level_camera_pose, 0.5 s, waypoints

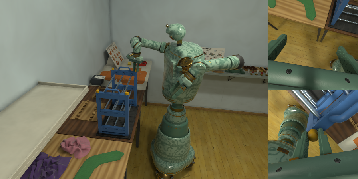R 26 632 1601, 0 100 0, -78 0 62, 21. L 238 563 1057, -63 78 -8, 6 15 99, 110. Base. Camera 1004, 1 46 89, 100 -2 0
R506658650500600500422500562021 L560641514437578492506515599110 B500500500

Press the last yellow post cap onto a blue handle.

R506658650500600500422500562036
